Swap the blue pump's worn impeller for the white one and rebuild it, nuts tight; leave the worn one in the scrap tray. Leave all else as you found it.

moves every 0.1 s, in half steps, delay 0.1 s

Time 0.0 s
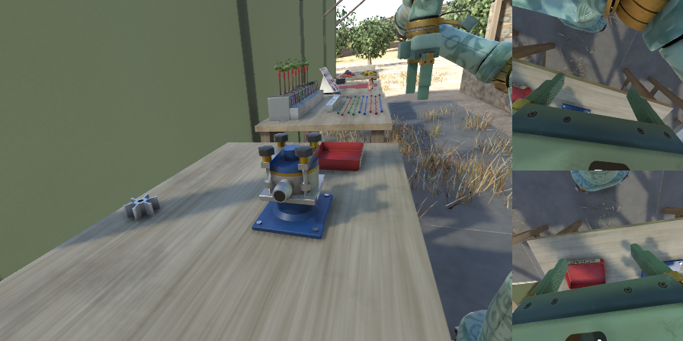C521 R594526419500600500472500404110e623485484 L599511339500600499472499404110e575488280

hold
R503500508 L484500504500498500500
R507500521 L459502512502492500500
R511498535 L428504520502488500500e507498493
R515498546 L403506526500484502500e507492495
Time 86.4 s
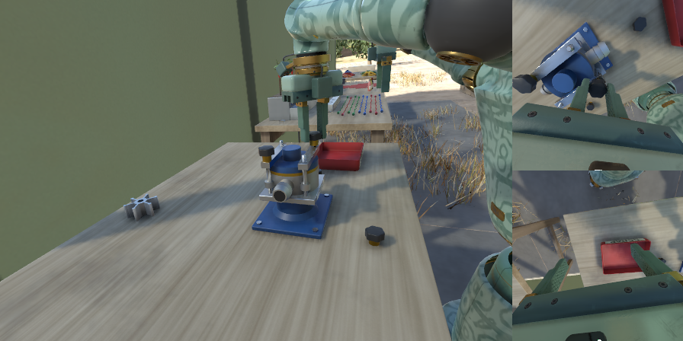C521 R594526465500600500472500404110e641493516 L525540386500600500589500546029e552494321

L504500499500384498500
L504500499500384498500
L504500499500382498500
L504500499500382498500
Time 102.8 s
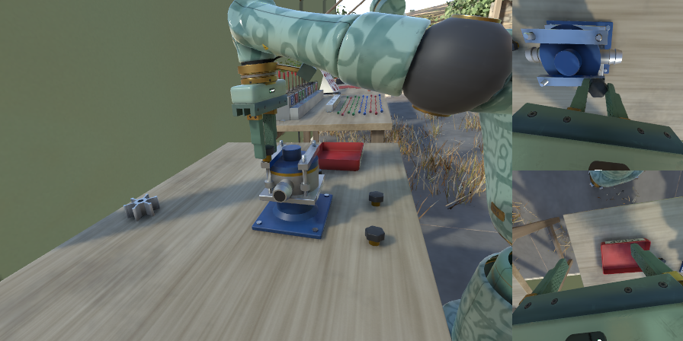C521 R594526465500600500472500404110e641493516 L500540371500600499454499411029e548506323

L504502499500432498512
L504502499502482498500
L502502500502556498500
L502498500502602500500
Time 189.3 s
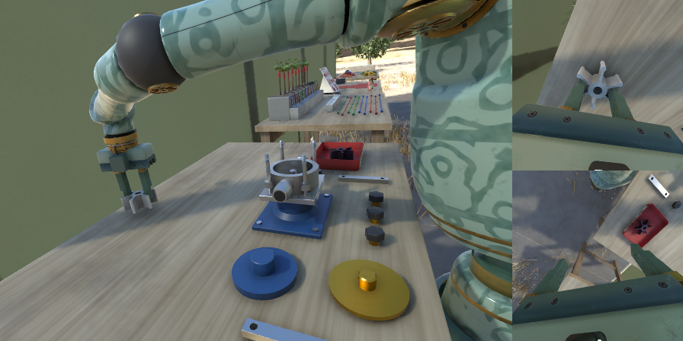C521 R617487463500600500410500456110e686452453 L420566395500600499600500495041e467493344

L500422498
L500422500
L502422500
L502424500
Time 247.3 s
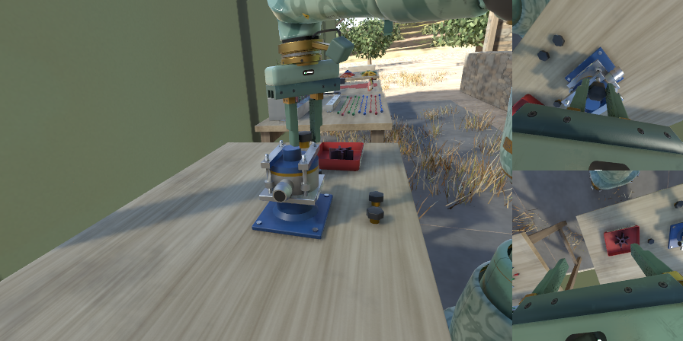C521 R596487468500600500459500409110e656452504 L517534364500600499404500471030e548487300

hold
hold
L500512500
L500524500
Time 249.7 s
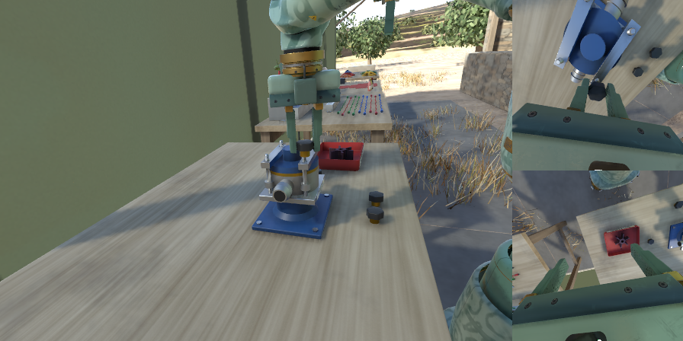C521 R597487468499600500459500409110e656452504 L517538364499600500599501483030e549475300

L499514494498618500500
L499514496498618498500
L499514496498618498500
L497514496498620500500
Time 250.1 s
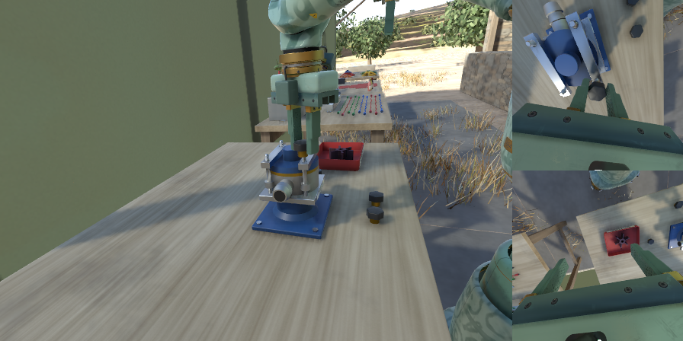C521 R597487468499600500459500409110e656452504 L517538364500600500549500413030e549472300

L497514496498618500500
L497514496498610500500
L497514496498570500500
hold
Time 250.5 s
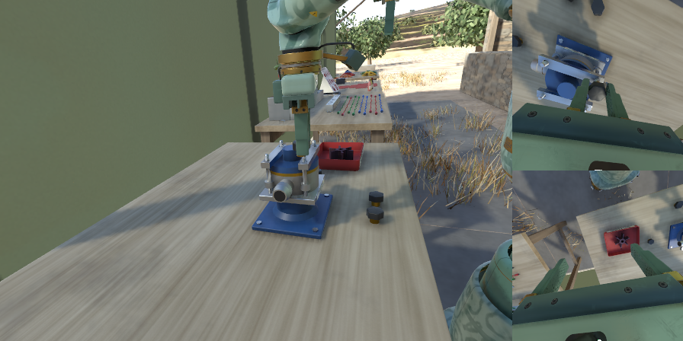C521 R597487468499600500459500409110e656452504 L517538364500600500469500405030e549470301

L500514498
hold
L500512498
L500500498500492500500
L500488500500478500500
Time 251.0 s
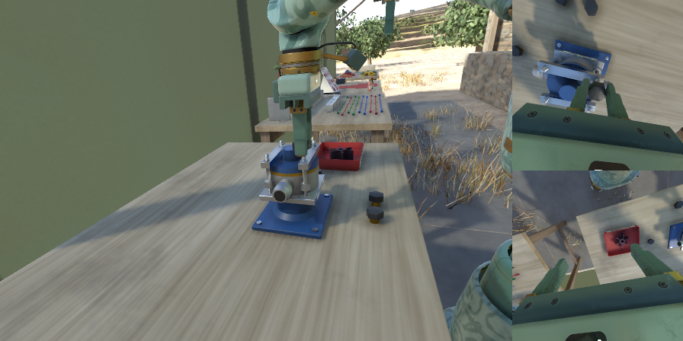C521 R597487468499600500459500409110e656452504 L517538364500600500465499406030e549470301

L502484500500446500500
L504490499500414500500
L502496500500398500500
L500498500502398500500e498502502
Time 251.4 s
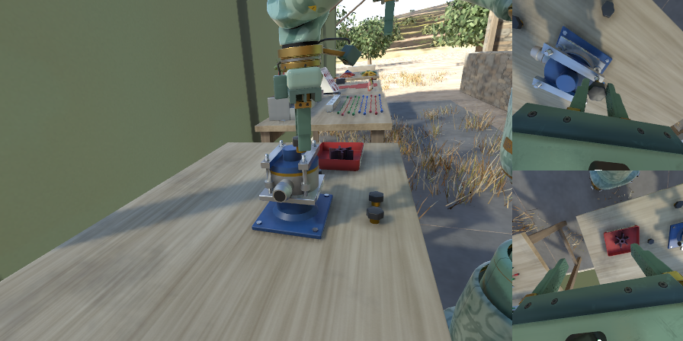C521 R597487468500600500459500409110e656452504 L517536364500600499504499400030e549469301

L500498500502398500500
L500496500502398500500
L502498500500396500500
L502498500500396500500
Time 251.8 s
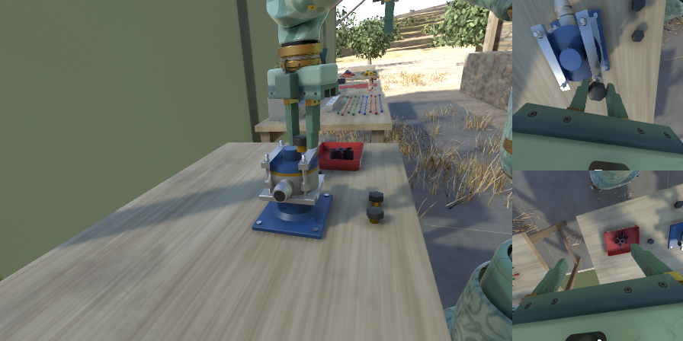C521 R596487468500600500459500409110e656452504 L517536364500600500574500433030e549470301

L500498500502396500500
L500498500502396500500
L502498500500396500500
L502498500500398500500
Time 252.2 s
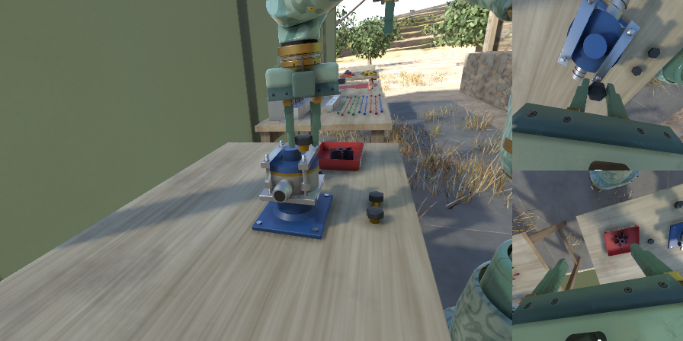C521 R596487468500600500459500409110e656452504 L517536364500600500600500506030e549473300

L502498500500398500500
L500498500500396500500
L500498500500396500500
L502498500502398500500
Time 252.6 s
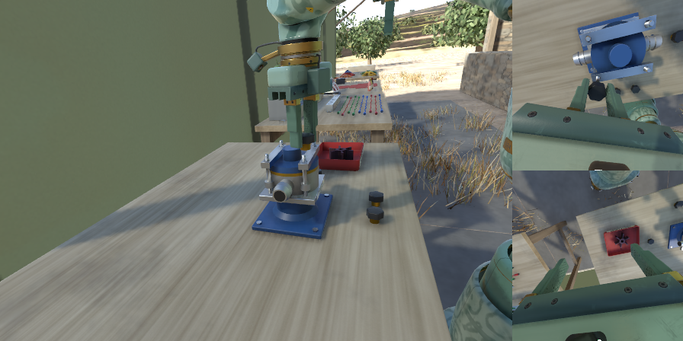C521 R596487468500600500459500409110e656452504 L517535364500600499566501575030e549475300

L502498500502398500500
L502498500500396498500
L500498500500396498500
L500500500500396500500
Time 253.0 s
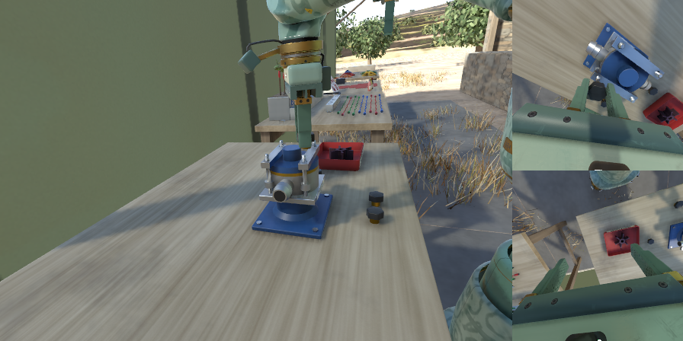C521 R596487467500600500459500409110e656452504 L517535364500600500493500600030e548478300

L502498500500398500500
L502498498500398500500
L502498500500398500500
L502498500500396498500
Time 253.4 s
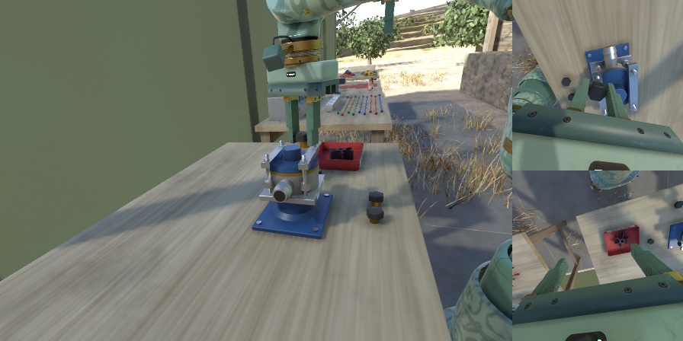C521 R596487468500600500459500409110e656452504 L517535364500600499424500565030e548482300

L500498500500396498500
L500498500500396500500
L502500500500398500500
L502498500500398500500
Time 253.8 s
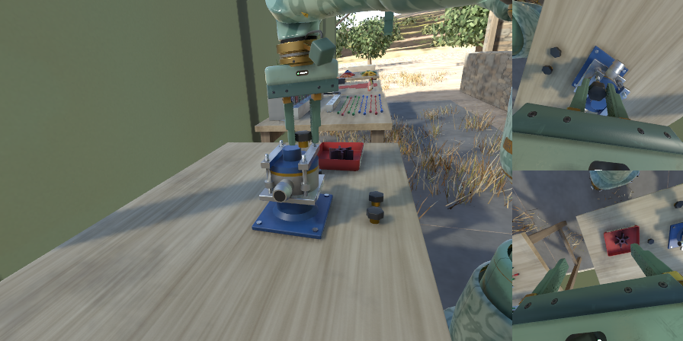C521 R596487468500600500459500409110e656452504 L517534364500600499400500491030e548485300

L502498500500402500500
L502500500500412500500
L500498500500448500500
L500498500500482500500
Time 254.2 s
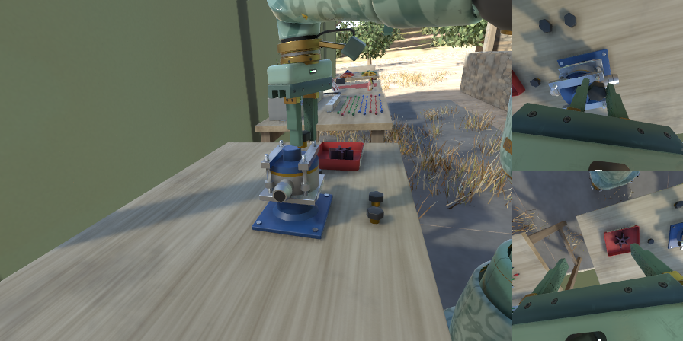C521 R596487468500600500459500409110e656452504 L517534364500600499432499427030e548489301

hold
hold
L498512500
L496524501500500500500
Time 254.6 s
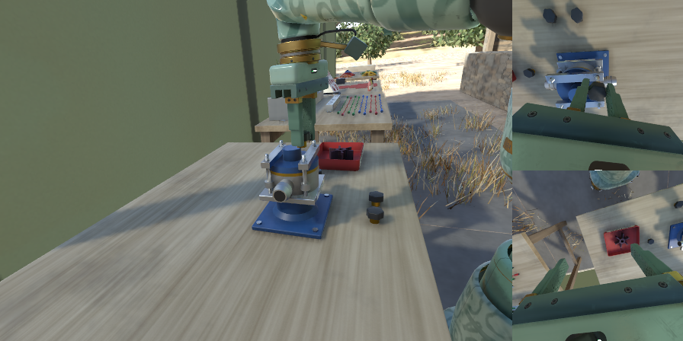C521 R596487468500600500459500409110e656452504 L517534364500600499438499421030e548489301

L498526500
L500522500502508500500
L502514500500548500500
L502514500500594500500
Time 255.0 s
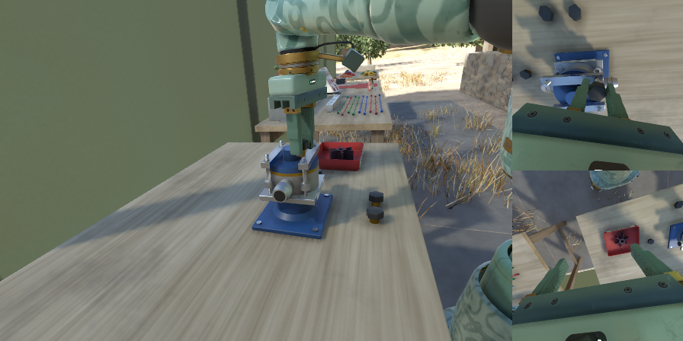C521 R597487467499600500459500409110e656452504 L516538365500600500437500423030e548492301

L500514502500614500500
L500514500498618500500
L502514500498618500500
L502514500498620500500
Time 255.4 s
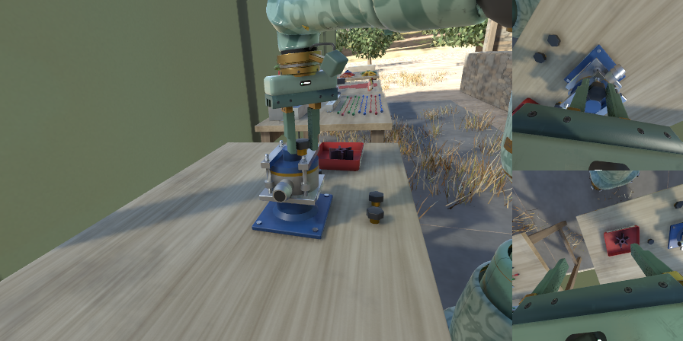C521 R597487467499600500459500409110e656452504 L516538365499600500401499490030e548488301

L502514498498620500500
L504514497500618500500
L503514495500618500500
L503514495498620500500
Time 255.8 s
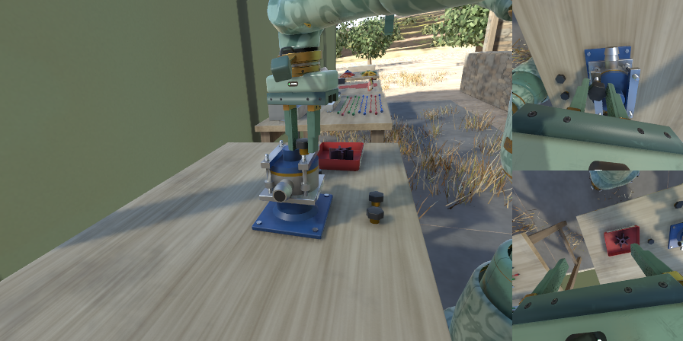C521 R597487468499600500459500409110e656452504 L517538366499600500430499571030e548484300

L501514494498620500500
L501514494498618500500
L501514494498618500500
L499514494498620500500
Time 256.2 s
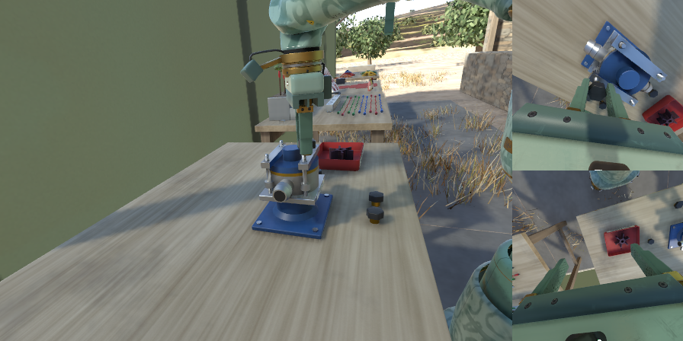C521 R597487468499600500459500409110e656452504 L517538365499600500512500599030e548480300

L499512494498618500500
L499512494498618500500
L499512494500618498500
L497512494500618498500
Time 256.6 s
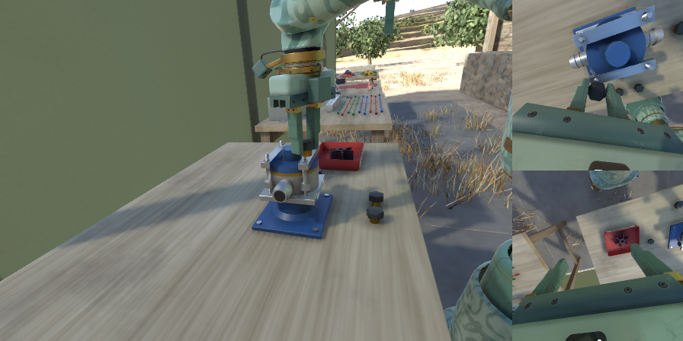C521 R597487468499600500459500409110e656452504 L518538365499600500585501552030e548476300

L497512494498620500500
L497512496498620500500
L497512496498618500500
L497512496500618500500
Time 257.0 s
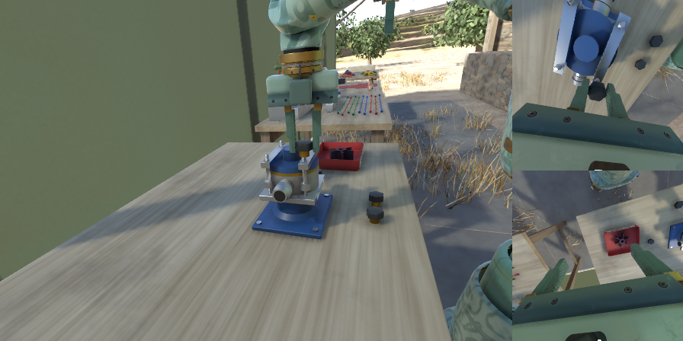C521 R597487468499600500459500409110e656452504 L517538364500600500594500466030e549474300

L497512496498618500500
L497512496498618500500
L497512496498618500500
L498512498498612500500
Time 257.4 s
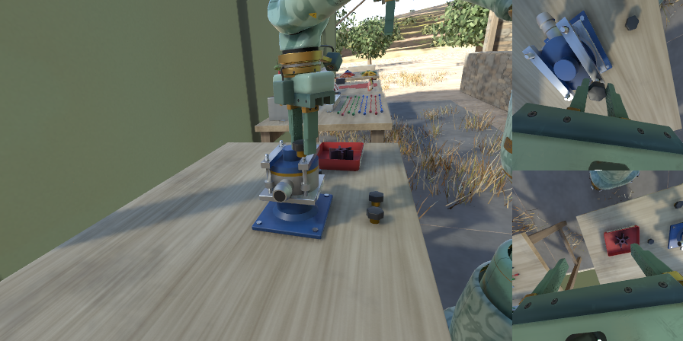C521 R597487468499600500459500409110e656452504 L517538364500600500532500405030e549471301

L498512498498580500500
L500512498500544500500
L499512496500528500500
L499512496498526498500
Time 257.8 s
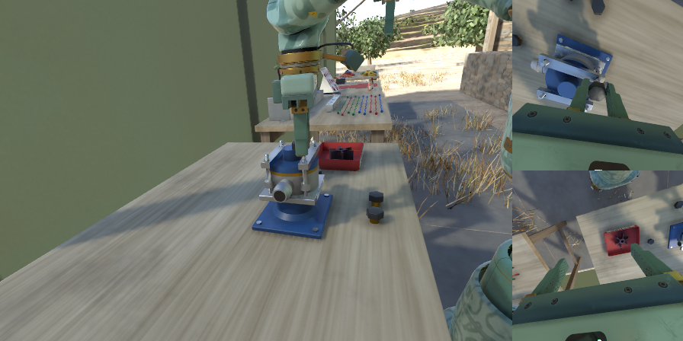C521 R597487468499600500459500409110e656452504 L517538364499600500473500404030e549470301

L500512498498526498500
L500512498500526500500
L500512498500524500500
L500512498500524500500e499494506
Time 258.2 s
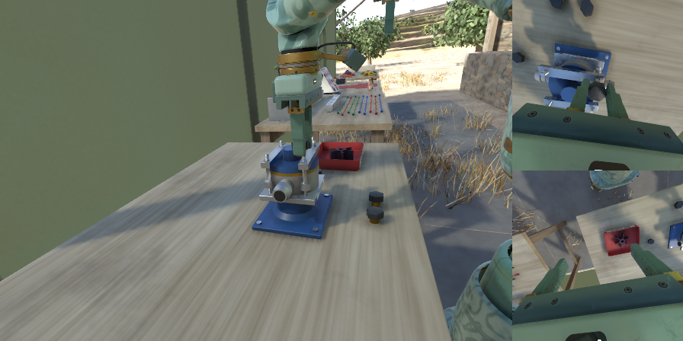C521 R597487468499600500459500409110e656452504 L517538364500600500455500411030e549469302

Re500500500 L503514504500524498500e503452524
L500512498500516500500e511426533
Le507454523
L497512494
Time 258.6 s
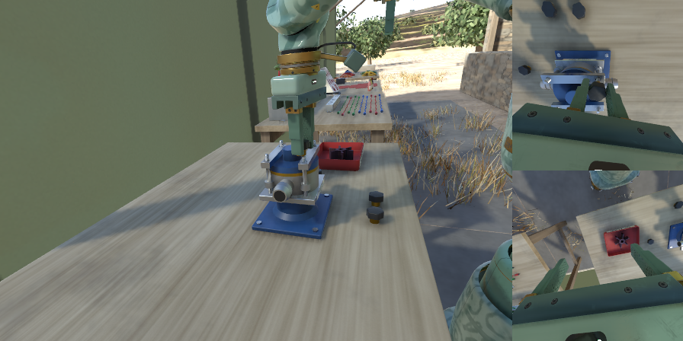C521 R597487467499600500459500409110e656452504 L517538365500600501442500419030e550460306

hold
hold
L500498498498492500500e499508494
L500486498498478500500e499506494
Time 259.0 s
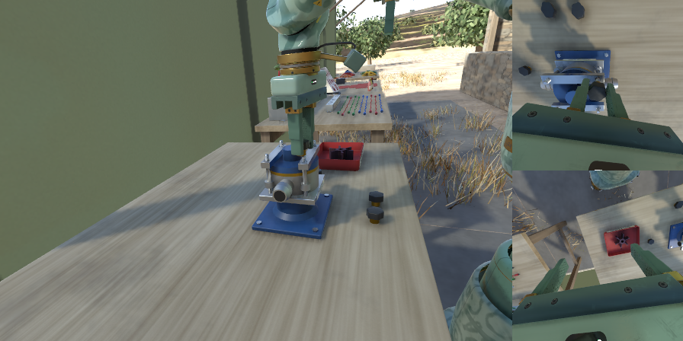C521 R597487468499600500459500409110e656452504 L517538365500600500442500419030e551457307

L502482500500446500500e501500494
L504488499502414500500
L502496500502402500500
L500498500500400498500
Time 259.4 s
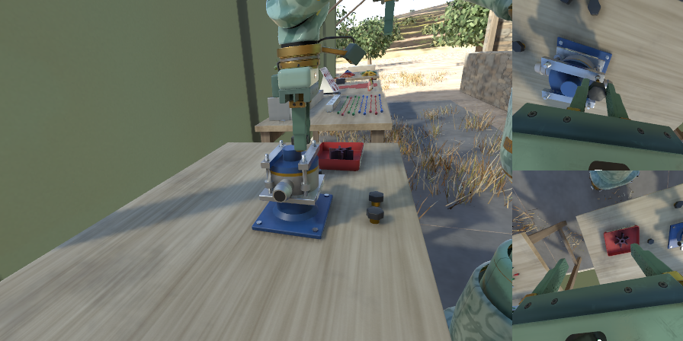C521 R597487467500600500459500409110e656452504 L517536364500600500478500402030e551458305

L500498500500400498500
L502498500500398500500
L502498500502398500500
L502498500502398500500
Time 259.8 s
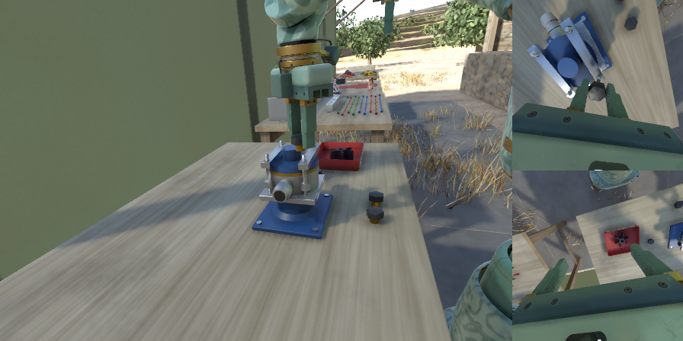C521 R596487468500600500459500409110e656452504 L517536364500600499552499415030e550459305

L500498500500400500500
L500498500500400500500
L502498500500398500500
L502498498500398500500e500500500
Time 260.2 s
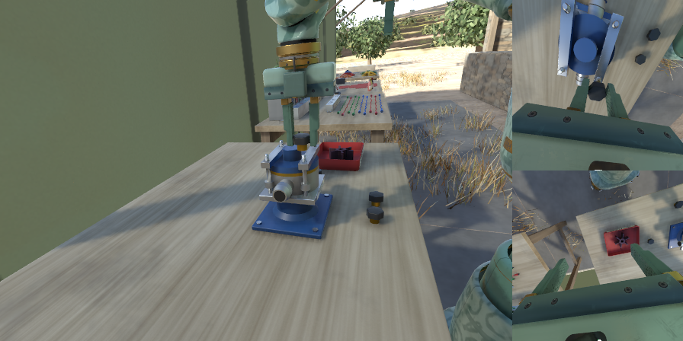C521 R596487468500600500459500409110e656452504 L517535365500600500597500476030e550460304

L502498500500400500500
L502498500500400500500
L502498500500398500500
L500498500502398500500
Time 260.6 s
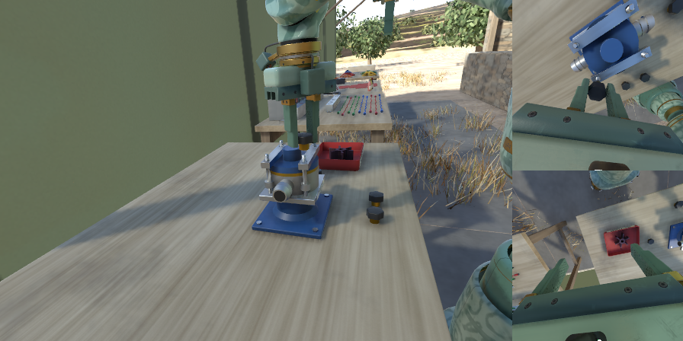C521 R596487468500600500459500409110e656452504 L517535364500600499586500551030e550461304

L500498500500400500500e500500500
L502498500500400500500
L502498500500398500500
L502500500500398500500
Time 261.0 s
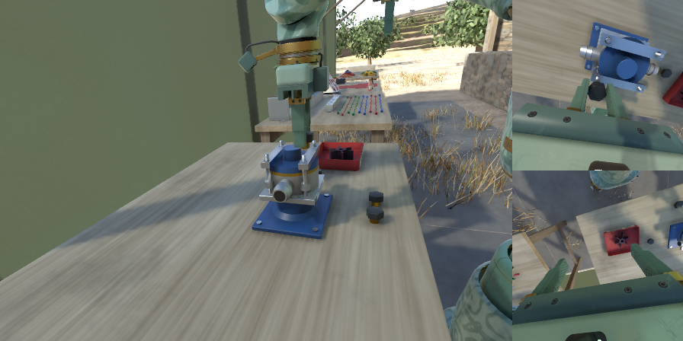C521 R596487468500600500459500409110e656452504 L517535365500600499526501597030e550461304

L500498500500398500500
L500498498500398500500
L502498500502400500500e500500500
L502498500502398500500
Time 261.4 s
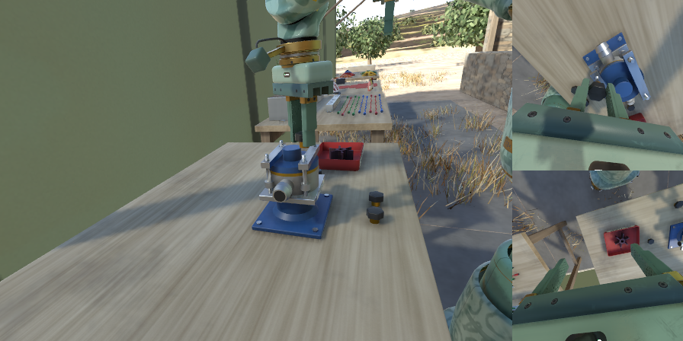C521 R596487468500600500459500409110e656452504 L517535365500600499451501587030e550463303

L502496500500400500500
L500496500500398500500
L502498500500398500500
L502500498500398498500
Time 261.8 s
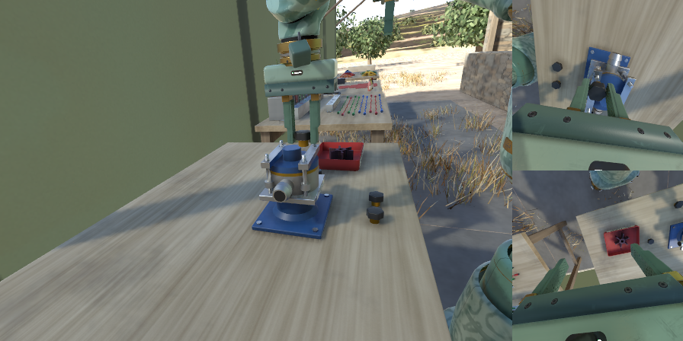C521 R596487468500600500459500409110e656452504 L517534365500600499404500527030e550463303

L500500500502400498500
L500498500502404500500
L502498500500430500500
L502498500500460500500e498496500
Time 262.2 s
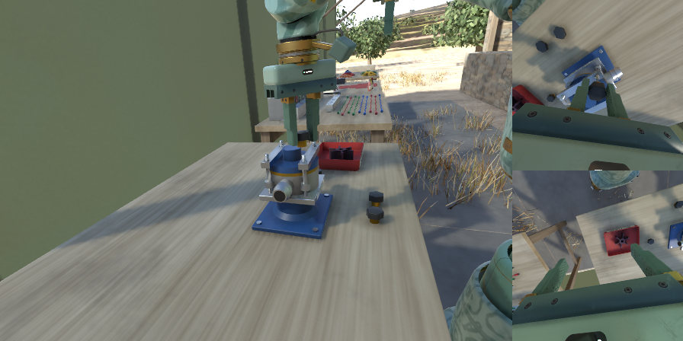C521 R596487468500600500459500409110e656452504 L517534365500600500412500453030e550465302

L502500502500476500500e500510498
L505500503500478500500e492560489
L502500500500476500500e492592485
L497500494500474500500e495586493
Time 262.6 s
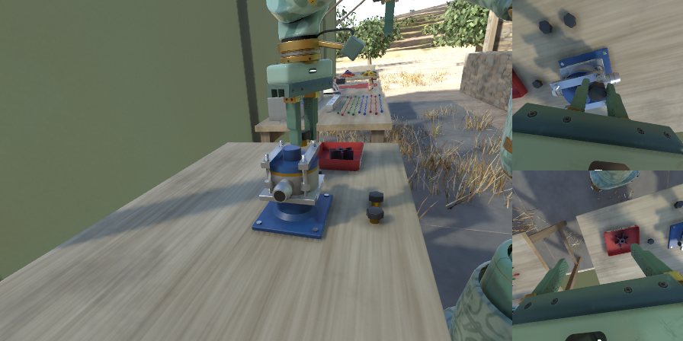C521 R597487468500600500459500409110e656452504 L517534365500600499426500433030e549471301

L499500496500474500500e498574500
L502500498500482500500
Le500516502
hold
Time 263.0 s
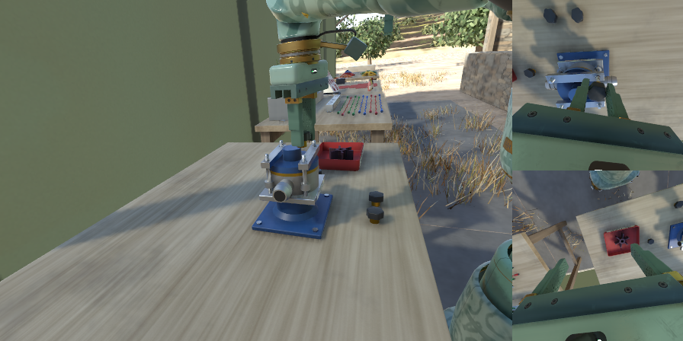C521 R596487468500600500459500409110e656452504 L517534365500600500439500421030e548486300

hold
L500512500500498500500
L498522500e500522502
L498526500500498500500e501528504
